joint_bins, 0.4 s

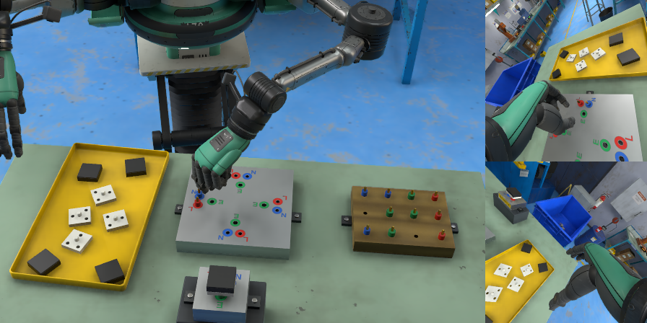R joints 98 69 -59 100 -103 88 -153, 539 -345 273, 0 0 -100, 100 0 0, 96, tips 15 -12 123, 21 106 124, 4 106 125, -13 107 122, -28 104 102. L joints 94 31 -84 87 95 -58 -15, 547 -9 97, -1 0 -100, -37 93 0, 12, tips 15 -27 125, 15 -66 126, 7 -44 68, -10 -40 62, -22 -40 55. Torso joints 229. Base. Camera 1456 -86 997, -73 11 -68, 15 99 0

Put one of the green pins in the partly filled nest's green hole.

128 128 128 128 128 128 128 255 128 128 128 128 128 128 128 128 128 128 128 128 128 128 128 131 170 126 152 104 132 175 31 128 128 128 128 128 128 128 129 131 128 128 130 128 129 130 128 128 128 128
